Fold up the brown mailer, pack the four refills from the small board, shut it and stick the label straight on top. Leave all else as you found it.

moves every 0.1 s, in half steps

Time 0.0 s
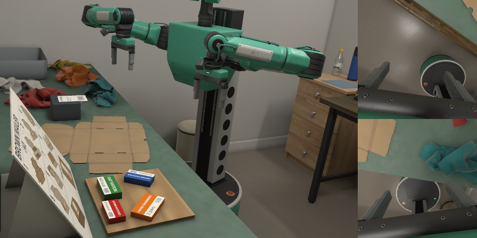C521 R441597653499600500430500571110e393554732 L533605567500600500429500570110e622564583

R501498502 L501498502
B500502499
B500508496
B501517491
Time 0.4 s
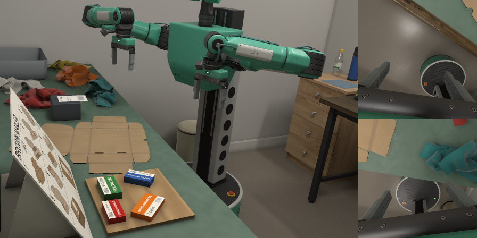C521 R442597652500600499430500572110e394554731 L532605566500600500430500571110e623564581

B502526486
B502534482
L502500499 B502542479
B503549475
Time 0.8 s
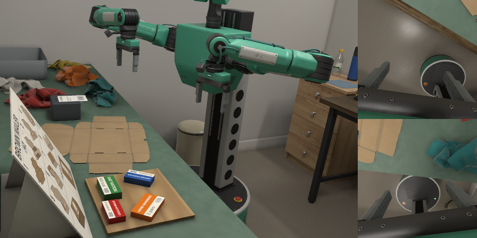C521 R448597646500600500434500575110e404554728 L534605555500600500434500575110e624564567

B504555471
B505560469
R501500502 B505564467
B505568464
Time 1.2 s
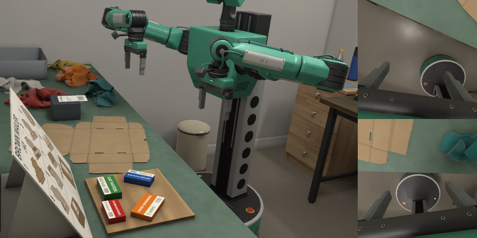C521 R458597635500600500442500581110e420554721 L534605536500600500441500581110e625564541

B506570463
B506572463
B505572463
B505571463
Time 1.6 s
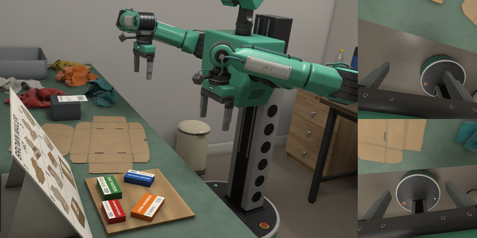C521 R468597621499600500451500587110e440554712 L532605514500600500451500587110e624564509

B506568464
B505566465
B504561468
B504557471
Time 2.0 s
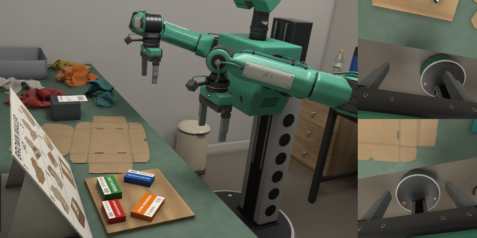C521 R475597608499600500460500592110e457554701 L529605495500600500459500591110e619564480

B504551474
B503544476
B502536480
B502529485
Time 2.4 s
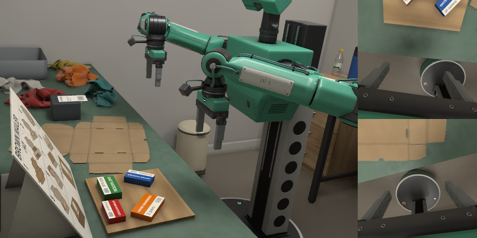C521 R479597599499600500466500594110e468554692 L525605483500600500466500594110e613564461

B501521490
B501512494
hold
hold
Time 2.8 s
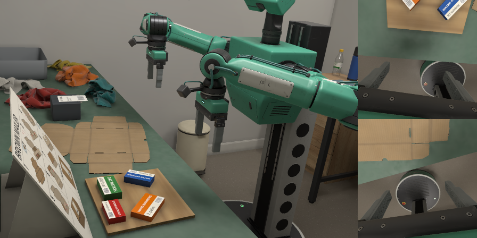C521 R480597597499600500468500595110e471554689 L524605480500600500467500594110e612564455

hold
hold
hold
R488520510500502500482 L471516523500504500482
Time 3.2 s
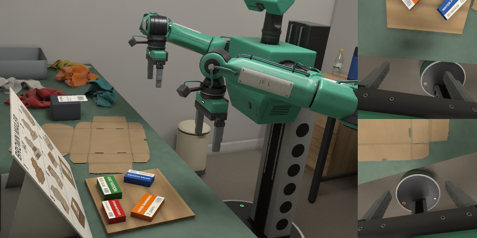C521 R480597597499600500468500595110e471554689 L524606480500600500467500594110e612564455

R475542522502506499463 L439532548498506501463
R466556528502508499500 L423538559496506499500
R468554526502506501475 L425538557498506499475
R471552523502506501500 L428540556498508501500e407486516
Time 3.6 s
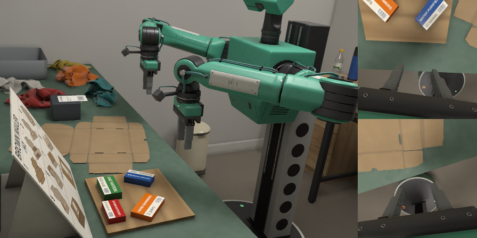C521 R473609602499600502473498596055e470560693 L508614491501600498472502596055e595561456

R471550521502508501481 L430540555498508501481e410488519
R471550523502508501500 L430538555498508501500e409492524
R469552523502506501482 L428538556498508501482e408498528
R469552523501506502500 L426538556498506501500e409502532
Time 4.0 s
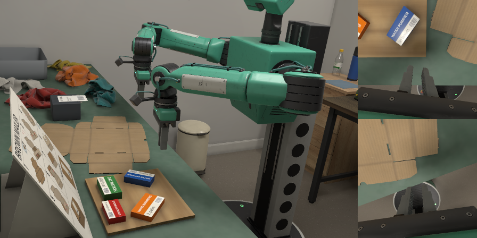C521 R466621606499600504478496597018e470565697 L492623502501600497478503597018e575559461

R469552523502506499482 L426540556498506501482e407506539
R471550523502506499500 L428540554496508501500e410510542
R473548522502508501500 L433536550496508501500e420512541
R483528513 L459520532
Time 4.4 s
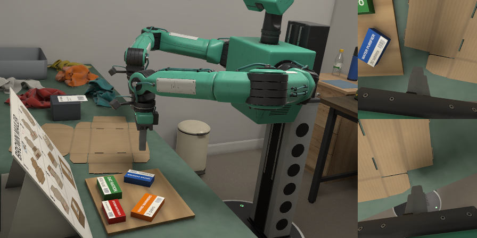C521 R459631611499600505483495598000e471571700 L477631513502600495483506598000e557560469

R497508505
hold
hold
R500498500
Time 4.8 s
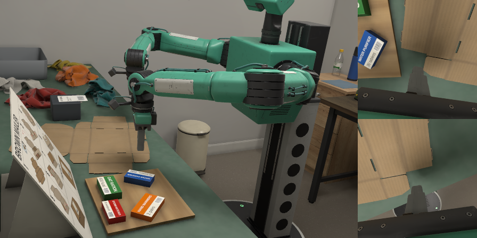C521 R459631611499600505483495598000e471571700 L477631513501600495483505598000e555561471

hold
L501498502
hold
hold
hold
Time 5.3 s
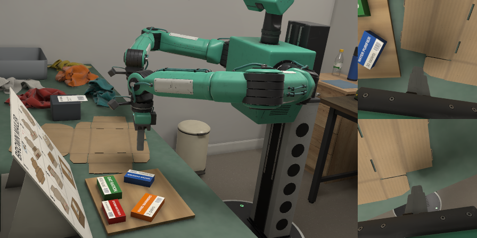C521 R459631611499600505483495598000e471571700 L477631513501600495482505598000e555561471

R502536501500498500500 L510536497501498502500
R504570499500496500500 L515572496
R503574497 L513578496500498500500
R501550498 L504554501e490522503
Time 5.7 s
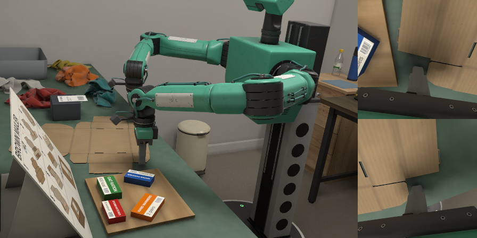C521 R459644610499600506481494598000e470577699 L479644513501600495481505598000e555566469

R502526501498500501500 L503526503e491508505
R503514503
hold
L503508503
R504512501 L502508506
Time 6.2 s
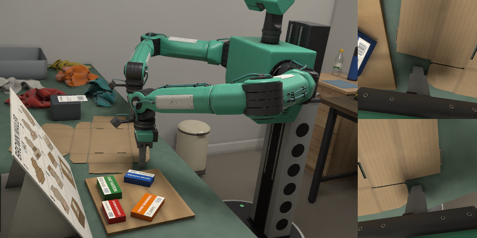C521 R459644610498600504481496598000e470578699 L479645513500600495481505598000e555567470

R506508490 L499504517
R510502483 L502502535
R510502506499490498500e499496502 L529502560502490499500
R511502539499480498500 L567502575502480499500
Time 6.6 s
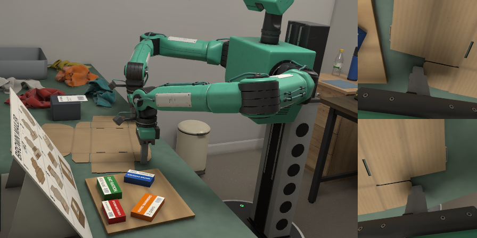C521 R460644610499600505477495597000e470577699 L482645519501600494476506597000e553566471

R523502543500478500500 L590502576502480499500
R531502531498482501500 L588502560504484499500e520498488
R526502511 L553502535
R515500502499496498500 L522500519
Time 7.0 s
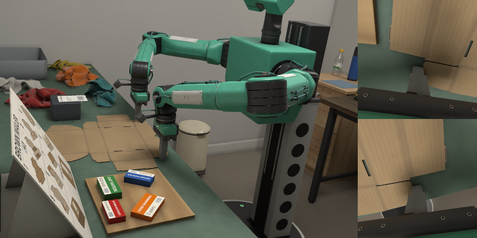C521 R463644616497600505467494594000e472577705 L495645528501600494467506594000e557565469

R507488496 L505490511504500499500
R507476494 L503476512
R507466490 L499464513
R509464487 L498462515
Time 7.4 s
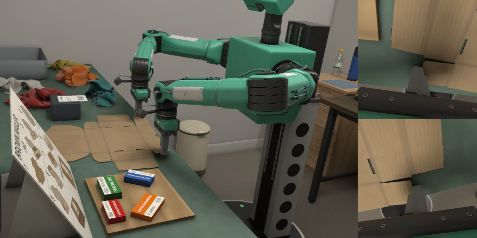C521 R464640616498600506467494594000e472575705 L496641529501600494467506594000e557563469

R510466483493498498500 L497466518506500500500
R511468478488498495500 L494470523511500503500
R514474469481500493500 L490474532519500507500
R517480456475500492500 L486480546526500509500
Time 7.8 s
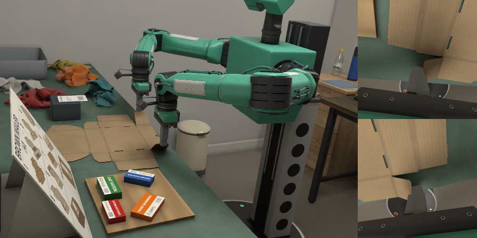C521 R466633612501600497467503594000e472574706 L494634533498600502467497594000e558562468

R522490440477500492500 L480490562525500508500e487508506
R526502430483500492500 L476500569518500505500
R524504431489500497500e485508452 L475502567
R526514439e485508446 L481514566
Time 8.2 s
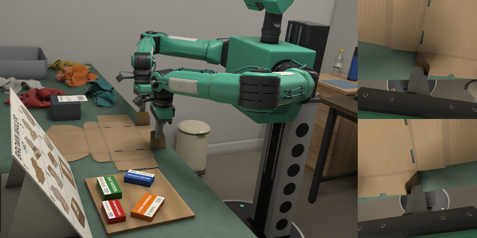C521 R470633598504599487467514593000e470576699 L489634547495599513467487593000e553563471

R523528450e485514448 L487530556
R518540460 L489540543
R510536476 L492536523
R505530488 L497530513
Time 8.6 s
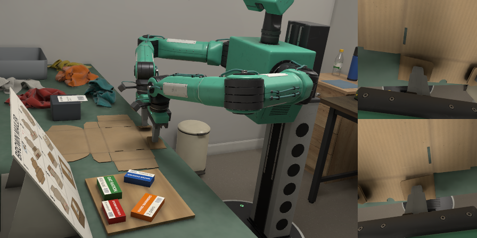C521 R473641590504599487467514593000e468579691 L486642555495599513467486593000e545566477

R503516497 L500516506
R502500501 L502500501
R500468508 L505468495
R496436516 L508436483e521466488
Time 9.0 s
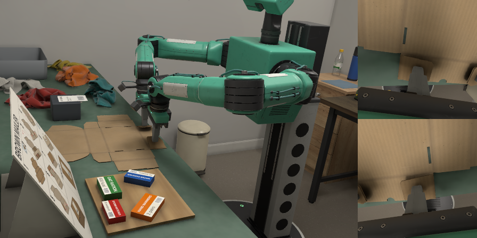C521 R473638591504599486467514593000e468579691 L487639554495599513467486593000e545567477

R489418534504500501500 L513418465498500499500
R479422552509500502500 L516422446493500498500
R451446555509500502500e510468537 L496446428491500498500
R422474549507500502500e508480523 L470474415491500496500
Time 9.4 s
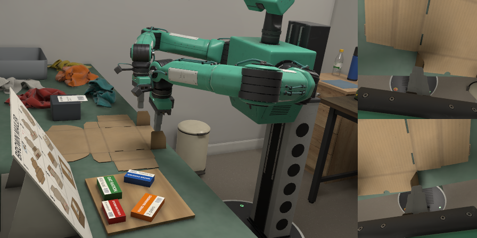C521 R465625601503600491467509594000e470571698 L487625542496600508467491594000e553559472

R406496535509500504500 L447496415493500496500e503502497
R400508522509500504500 L435508423493500496500e486504508
R401514509509500504500 L427514431491500498500e470504519
R401522503507500504500 L424520438491500498500
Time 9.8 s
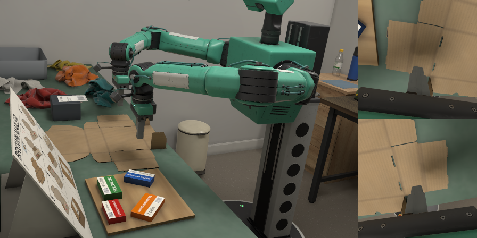C521 R444627605501600497467503594000e470570697 L473628525499600503467497594000e551560473

R401524497507500504500 L422520443491500498500
R403524496509500504500 L422524443491500498500
R401522495508500506500 L420524444489500499500
R407522495508500506500 L425522446489500499500e448514546
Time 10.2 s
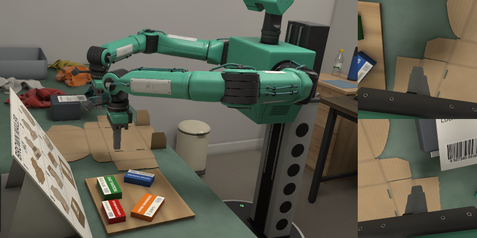C521 R422632604499600503467497594000e467572686 L456633512502600497467503594000e542564480

R443514497 L453512467e464508533
L485502490
hold
hold
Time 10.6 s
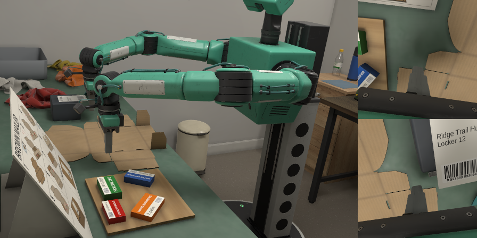C521 R418633603498600505467495594000e467573681 L452634510502600495467505594000e538564483

hold
hold
L501500502
L501500502
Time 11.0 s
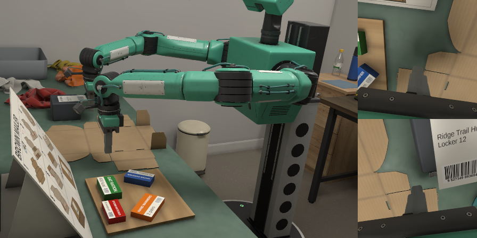C521 R418633603498600505467495594000e467573681 L452634510502600495467505594000e538564483

R502498501
hold
hold
R498528499 L496528499
R493556498 L491556498
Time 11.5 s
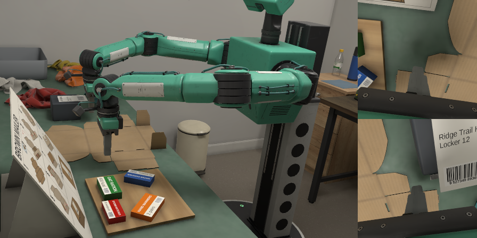C521 R417637603498600505467495594000e467574681 L451638509502600495467505594000e537566484

R495562497 L494562500
R499542496 L497542503
R507516488 L497518513
R511502480 L496502524
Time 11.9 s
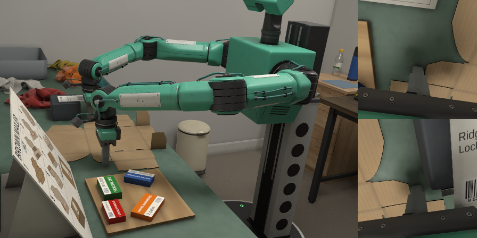C521 R417644601498600505467495594000e467579678 L449645511501600495466505594000e535571485

R509502481 L496502522
R504500491 L497500511
R504490493 L498490509
R504478493 L498476509e497488505
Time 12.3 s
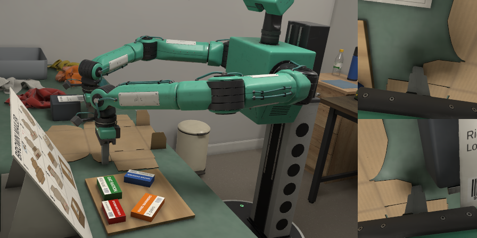C521 R417643600498600506467494594000e467579677 L449645512502600494466506594000e534571486

R507466490 L499464513e494480508
R511460487 L499462517
R510464483493500498500 L497464519507502502500
R508468477489498497500 L494468524511500503500
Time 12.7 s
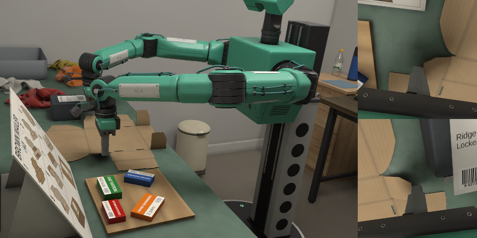C521 R418636598498600504467496594000e467575676 L448637514501600496467504594000e534567487

R514474467481498493500 L491474534519500507500
R519480455476500490500 L486480546524500510500
R522490440477500492500 L482490561523502508500
R526502430482498495500 L478502571518502505500
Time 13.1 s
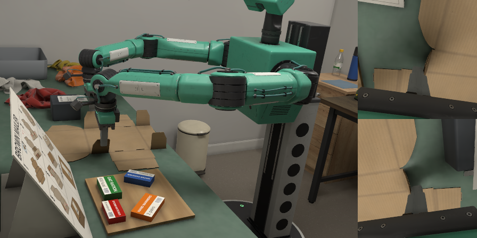C521 R421633589504599490467511594000e467576676 L445634523496599510467489594000e534568486

R525504433 L478506571511500503500e473510530
R526512437496500499500 L482512568
R523528448 L485528556
R516540460 L489538541
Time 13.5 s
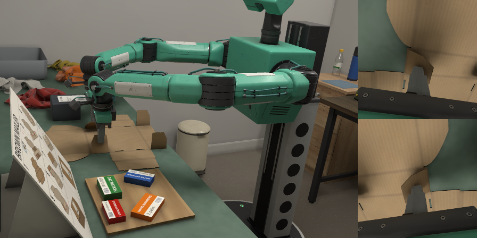C521 R426637576504599487467514593000e467579667 L441638536495599513467486593000e528570493

R510538476 L494538524
R507530488 L497530513
R505514496 L500516506
R502498501 L502498501
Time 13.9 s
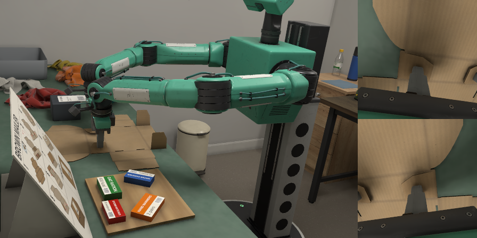C521 R427642574504599486467514593000e467582664 L440643538495599513467486593000e526574495

R500468508 L505468495
R495436518 L508436485e505466495
R489416536504500501500 L516416467496500499500
R491420548506506500500 L524418454493506498500
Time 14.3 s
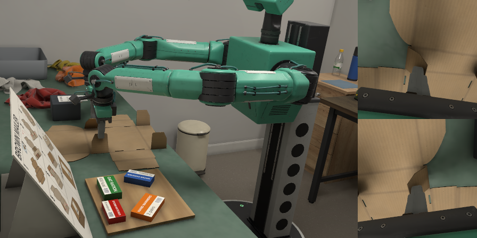C521 R425629579504599488467512594000e467577667 L442631533496599511468488594000e529568493

R511438524504534491500 L540438472495534504500
R539462491498564478519e501486502 L556460501496566507526e532484466
R558490469494578473500 L576480518496582509500e539492460
R560506469494582473527 L589492527497584511531e542498457
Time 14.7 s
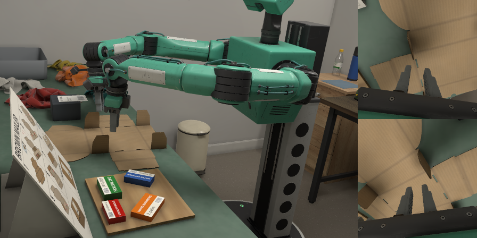C521 R433624577513598483514516598029e467573670 L455623534495599511515490598036e537563484

R562520468494582473500 L594498530499584511500e546504456
R563522466492582473517 L596498531498586509515e543506461
R564526468492582473500 L595498529498584509500e540506466
R562524468494582473518 L595498529498584509516
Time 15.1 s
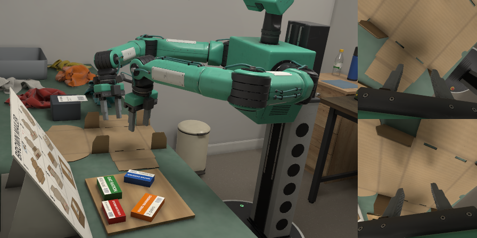C521 R446629570517593469570511570064e466577675 L475623540494599512570495571066e547563475

R562526468494582473500 L596498531499584511500
R558524469495576474500 L589500529498578509500
R537514483495548483500 L557500517497550505500
R515504494 L523498508
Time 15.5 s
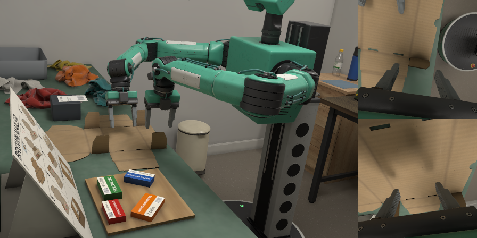C521 R456633565515590459594500534072e467581678 L490623545494599513594501533072e554565470

L503500503
R501498502500500500500
hold
hold
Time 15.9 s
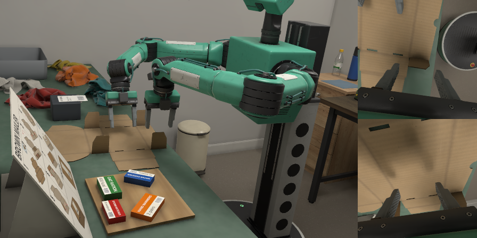C521 R456633565515590458594500534072e467581679 L489623545495599513594500533072e554565470

hold
hold
L502498501
R502498501 L504496501
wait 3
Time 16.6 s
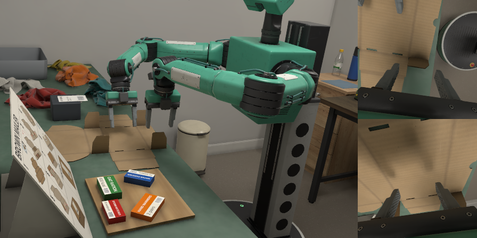C521 R456633565515590458594500534072e467581679 L490623545495599513594500533072e555565470

R505530503 L504534505e494514502
R507562502 L504566507e490526503
R506566500 L497568503e490528503
R503548497 L489544497
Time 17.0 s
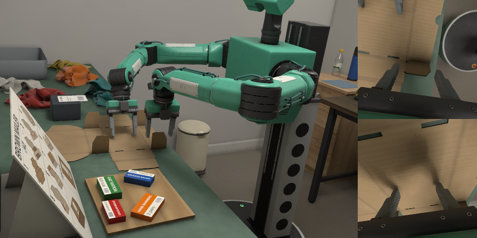C521 R456642564515590458594500534072e467586678 L490633545495599513594500533072e553569470

R504528499 L486514496
L484492494
L477480494
L471474492
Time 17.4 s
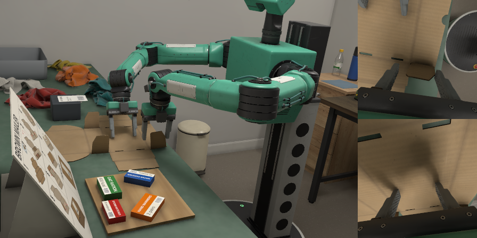C521 R456643564514589458594501533072e467586678 L487634545496599513594500533073e552569471

L462474490
L455478488501500502500
L452486484
L450494483
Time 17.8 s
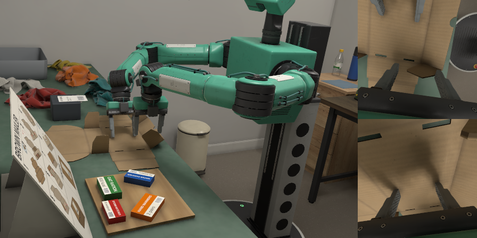C521 R456643564514589457594501533072e467586678 L479628542496599514594499533073e549568473

L450504485e478500517
L452512484e478504517
L459518487e483504513
R504522501502500499489 L466522489e486512510
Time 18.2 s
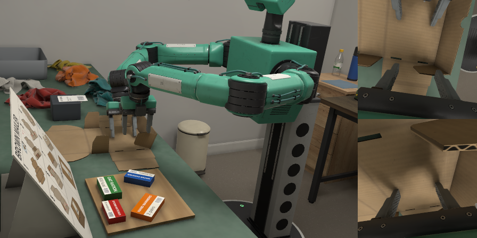C521 R456643564515589457594501533072e467586678 L470628540497599514594499533072e545568477

R507490502 L479522493e491508507
R512454505502500499478 L494518500497500505500e498510501
R521418509 Le501508498
R531410514500500500489
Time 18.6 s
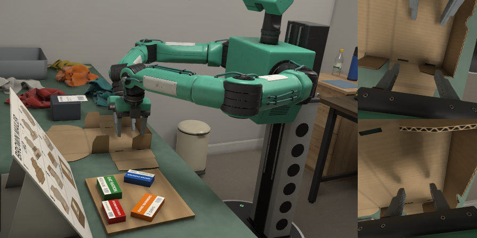C521 R458634565515590458594500533050e467581680 L466630538495599513594500533071e544569477

R551436519
R570466520502498499495 L505514503499500502500
R567498510 L503514503
R553524497500500500500
